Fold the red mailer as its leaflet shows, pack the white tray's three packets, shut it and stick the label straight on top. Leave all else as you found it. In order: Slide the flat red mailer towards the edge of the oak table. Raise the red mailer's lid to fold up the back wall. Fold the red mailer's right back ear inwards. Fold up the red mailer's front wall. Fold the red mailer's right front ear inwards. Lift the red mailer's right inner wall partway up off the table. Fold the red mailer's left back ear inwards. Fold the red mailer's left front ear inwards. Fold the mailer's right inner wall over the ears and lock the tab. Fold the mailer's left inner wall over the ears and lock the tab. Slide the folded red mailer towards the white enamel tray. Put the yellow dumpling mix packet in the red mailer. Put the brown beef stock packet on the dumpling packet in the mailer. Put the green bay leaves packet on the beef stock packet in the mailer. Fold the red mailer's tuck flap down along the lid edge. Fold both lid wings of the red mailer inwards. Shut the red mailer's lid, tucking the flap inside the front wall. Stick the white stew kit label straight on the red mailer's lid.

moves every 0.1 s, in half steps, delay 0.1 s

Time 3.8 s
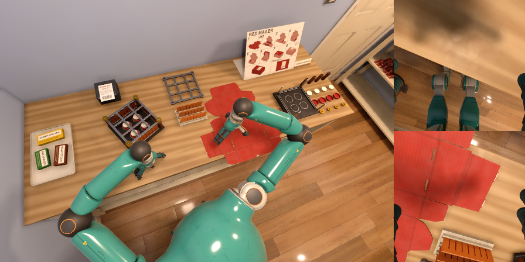C566 R556699336501600500425500433126t500425646i512574647m488574647e624667322 L466714297500600499575500567126t500575645i512426647m488426647e417671242

hold
R500494500 L500494500
R502482499e499496506 L500482500e503492500
R502468499501500502500e498484507 L502466499501500502500e504478499
R500456500e498468504 L502454499e508462497
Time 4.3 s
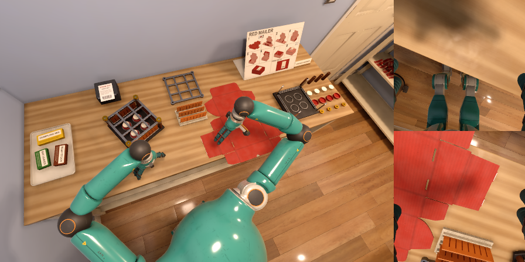C566 R556696336500600500425500433126t500425646i512574647m488574647e624667322 L466711297500600500575500567126t500575645i512426647m488426647e418670242

R502446499e495460504 L502446499501500502500e511456494
R500442497501500502500e497454500 L500442500e511452492
R500448497e501450494 L500446500e512450489
R502456499e504448492 L500454500e512452489
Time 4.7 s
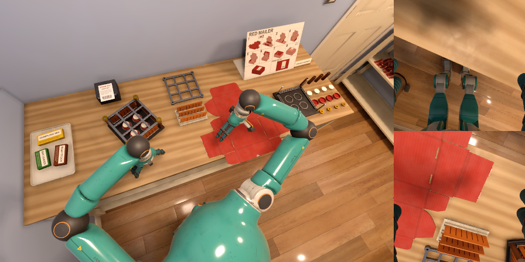C566 R556684335499600501425500433126t500425646i512574647m488574647e623658323 L467698297499600501575500567126t500575645i512426647m488426647e420660241

R502456499502500499500e504444489 L502456499501500502500e513452487
R500458500e505442486 L502458499e513452485
R500464500e506444485 L499464498e515456483
R500466500e508442481 L500466500e517458482
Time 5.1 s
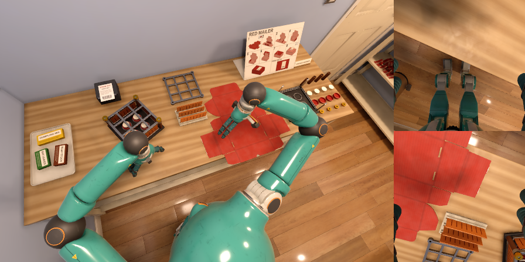C566 R557673335499600501425500433126t500425646i512574647m488574647e624643320 L467687297498600501575501567126t500575645i512426647m488426647e424646237

R500464500e509436478 L500466500e521458481
R498470501e506430475 L498472501499500498500e524462482
R497482502499500498500e503420468 L497488502498500497500e527470479
R496498505496500498500e499440476 L497506502498500497500e517490489
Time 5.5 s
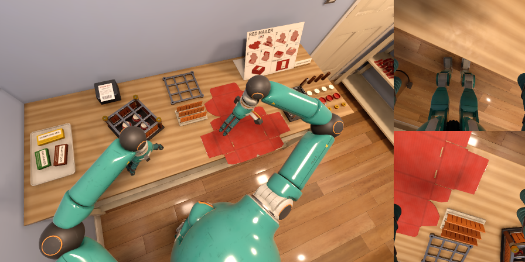C566 R556667335500600501426500433126t500425646i512574647m488574647e626628314 L467681297499600500575500567126t500575645i512426647m488426647e429638233

R496508505 L498512501
hold
R501498502 L500490503
hold
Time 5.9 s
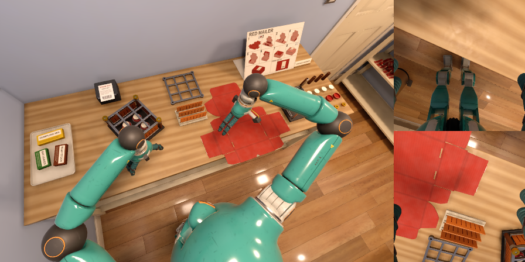C566 R556668336500600499425500433126t500425646i512574647m488574647e625624313 L466683297500600499575500567126t500575645i512426647m488426647e429639233

L500494497500500500500
hold
hold
hold
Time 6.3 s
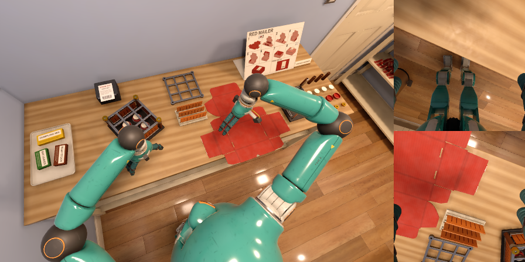C566 R556668336500600499425500433126t500425646i512574647m488574647e625625313 L466683297500600499575500567126t500575645i512426647m488426647e429639233

hold
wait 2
B499499499
B498496498
B497492496
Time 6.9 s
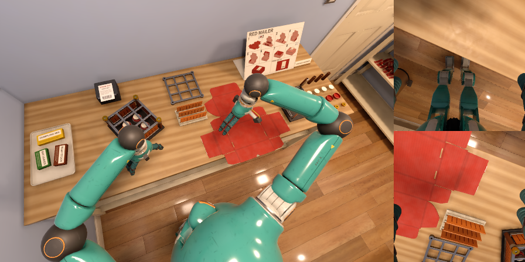C566 R557668336500600499425500434126t500425646i512574647m488574647e626625313 L467683297500600499575500566126t500575645i512426647m488426647e430639234

B496489494
B494486492
B492483490
B491480488
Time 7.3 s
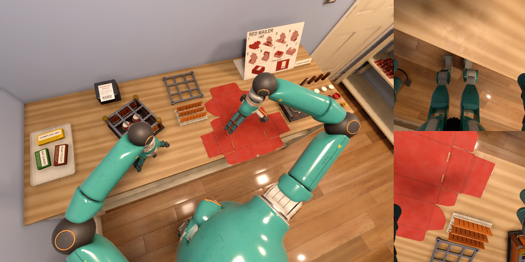C566 R566668338500600499424500435126t500425646i512574647m488574647e635625312 L475683301500600499576500565126t500575645i512426647m488426647e437639238

B490478487
B488475486
B487472484
B487470483
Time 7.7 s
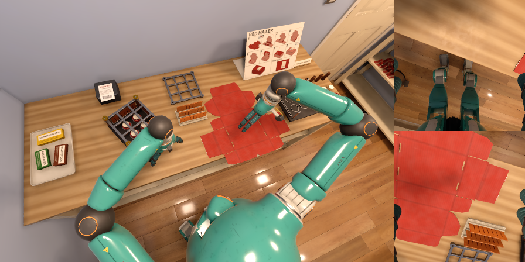C566 R580668339500600499421500438126t500425646i512574647m488574647e646625312 L488683306500600499579500562126t500575645i512426647m488426647e446638244

B486468482
B485467481
B484465480
B483464479
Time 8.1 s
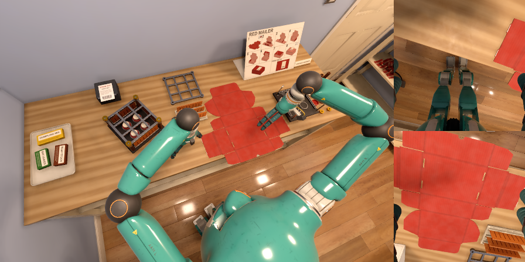C566 R603668341500600499418500443126t500425646i512574647m488574647e666625310 L509683314500600499582500557126t500575645i512426647m488426647e462639253

B482463478
B482463478
B483462478
L500500500 B483462478
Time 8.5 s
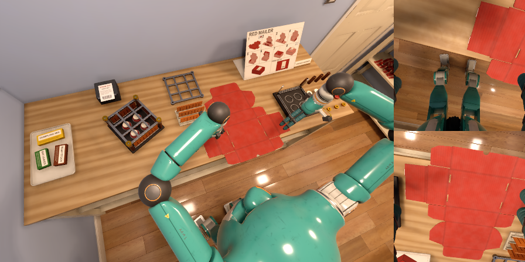C566 R632668341500600500414500449126t500425646i512574647m488574647e695625305 L537683321500600499586500551126t500575645i512426647m488426647e488638265

B483462478
B483463479
B483464479
B483465480
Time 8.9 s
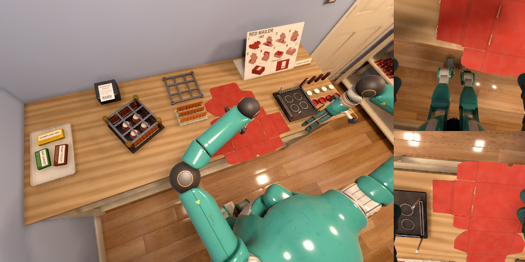C566 R655668340500600499411500454126t500425646i512574647m488574647e713625301 L559683326500600499589500546126t500575645i512426647m488426647e504639272

B484466480
B485467481
B486469482
B487471484
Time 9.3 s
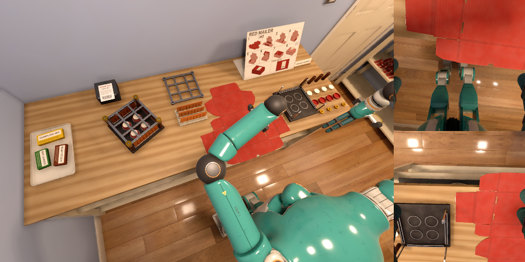C566 R681668337500600499408500461126t500425646i512574647m488574647e739625293 L584683329500600499592500539126t500575645i512426647m488426647e528638280

B489474485
B490477487
B490479488
B491482489
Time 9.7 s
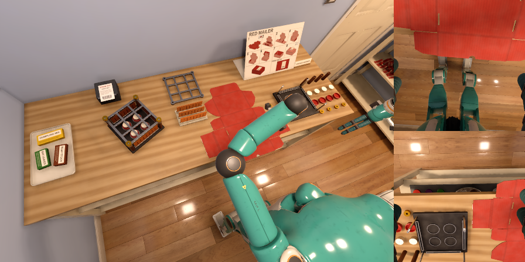C566 R695668335500600499407500464126t500425646i512574647m488574647e750625289 L598683330500600499593500536126t500575645i512426647m488426647e539638283

B493485491
B495488493
B497491495
B498494497
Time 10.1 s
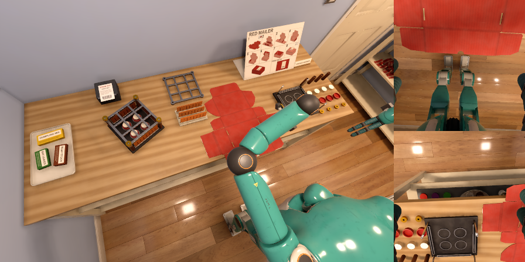C566 R706668332500600499406500467126t500425646i512574647m488574647e761625285 L608683331500600499594500533126t500575645i512426647m488426647e550638285

hold
hold
hold
hold
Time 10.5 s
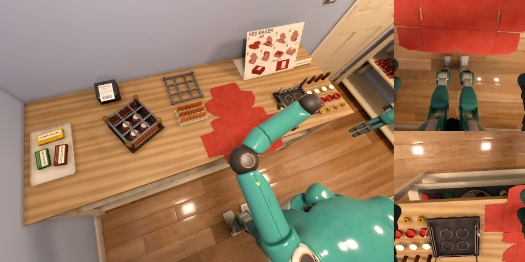C566 R706668332500600499406500467126t500425646i512574647m488574647e761625285 L609683331500600499594500533126t500575645i512426647m488426647e550638285

hold
hold
hold
R497500500500498503500
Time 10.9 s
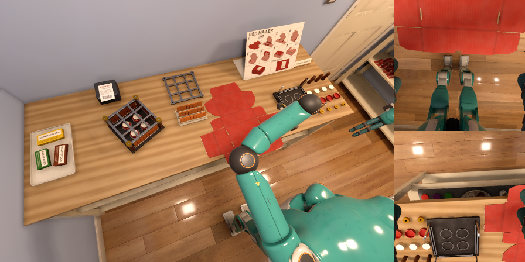C566 R706668332500600499406500467126t500425646i512574647m488574647e761625285 L609683331500600499594500533126t500575645i512426647m488426647e550638285

R491504502499496508500
R488506504501492514500
R484506505500490520500
R475506507501486527500
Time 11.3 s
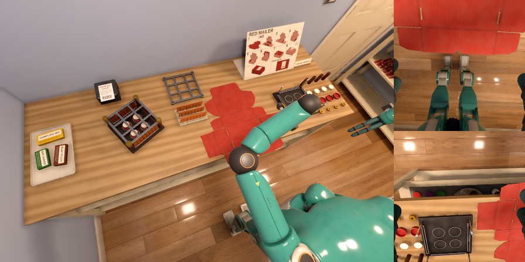C566 R703669333490599499408490462126t500425646i512574647m488574647e763627284 L609683331500600499594500533126t500575645i512426647m488426647e550638285

R470506510501484532500
R464502512504482538500
R457498516507480545500
R453494521512480552500e522542499
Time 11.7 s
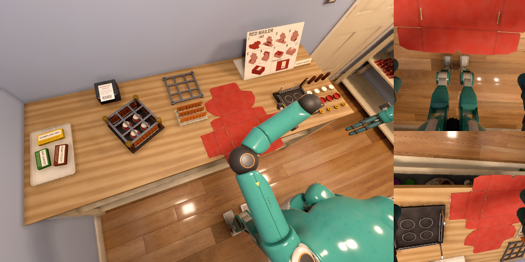C566 R695669336462593499421467449126t500425646i512574647m488574647e766632283 L609683331500600499594500533126t500575645i512426647m488426647e550638285

R449486526515480556500e520550503
R447476533521480560500e516554505
R448470540523486563500e513556507
R449464549527490565500e511564512
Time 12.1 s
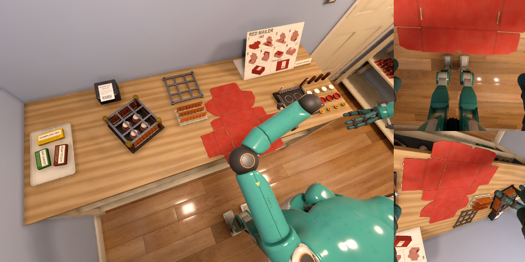C566 R684665342430571502445447435126t500425646i512574647m488574647e769640283 L609683331500600499594500533126t500575645i512426647m488426647e550638285

R454456558533496566500e509568516
R460454566534504565500e501570517
R465454577533512563500e494572525
R473462586532520559500e486572531
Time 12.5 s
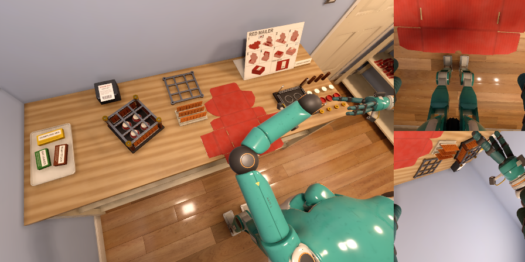C566 R672653358404521516475445420126t500425646i512574647m488574647e769658289 L609682331500600500594500533126t500575645i512426647m488426647e550638285

R476474594528530554500e480572533
R475490599525536546500e470568540
R470510603517540535500e461566545
R462532602510544523500e454562548
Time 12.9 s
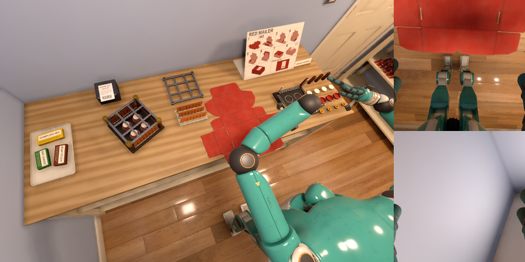C566 R667649380410484540471452417126t500425646i512574647m488574647e763672298 L609683331500600499594500533126t500575645i512426647m488426647e550638285

R449556594503544510500e445556550
R433582584495542496500e437550553
R414596568489536483500e428540555
R398614548487528470500e423532554
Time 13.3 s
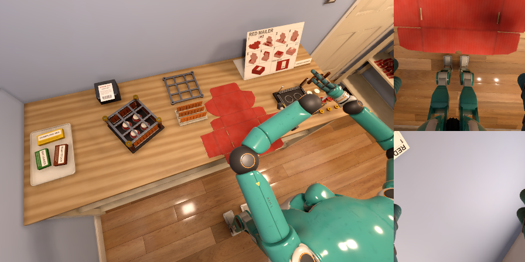C566 R655663398424483563451451428126t500425646i512574647m488574647e753681307 L609683331500600499594500533126t500575645i512426647m488426647e550638285

R393618524486520458500e420522551
R401616505482516451500e424514545
R421602495481512449500e432506539
R451580495482512453500e445500530
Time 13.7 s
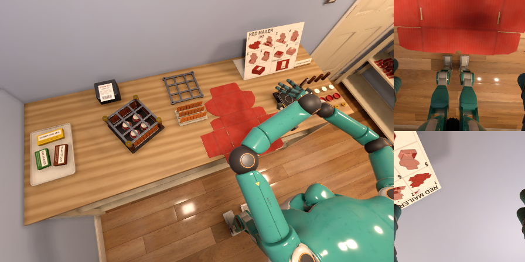C566 R631692402435519574425466443126t500425646i512574647m488574647e732688320 L609683331500600499594500533126t500575645i512426647m488426647e550639286

R482558499481514459500e455500520
R504542502478516464500e463500514
R518534501477516470500e468502511
R523532497477514473500e472506509
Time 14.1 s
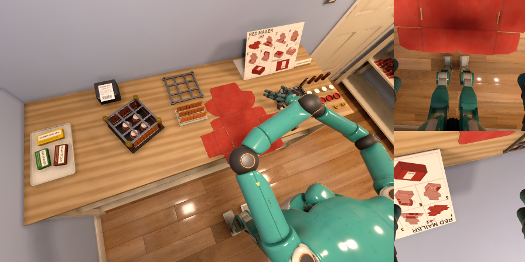C566 R631703402452546575412481456126t500425646i512574647m488574647e723688323 L609683331500600499594500533126t500575645i512426647m488426647e550638285

R526528495475514474500e473506508
R527522489476512475500e475506507
R524522482476508478500e478506504
R521520479475506481500e478506504
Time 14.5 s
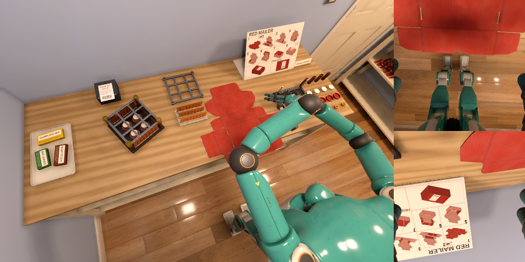C566 R636708400467565569407490465126t500425646i512574647m488574647e719689325 L609683331500600499594500533126t500575645i512426647m488426647e550639286

R519516478478504481500e480504503
R517516477479500483500e481504502
R513510477482500486500e484502502
R511510479483500488500e487502503
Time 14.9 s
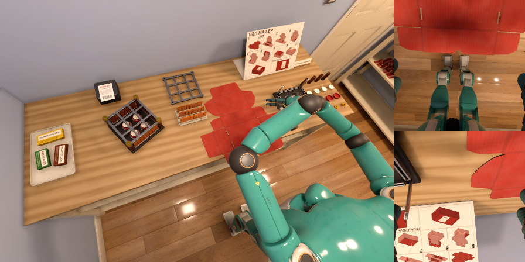C566 R641712394478580556405497468126t500425646i512574647m488574647e714690325 L609683331500600499594500533126t500575645i512426647m488426647e550638285

R510510480486498491500e488504501
R508504484490498493500e491502502
R506504488491500494500e493500500
R504504492494500495500e494500502
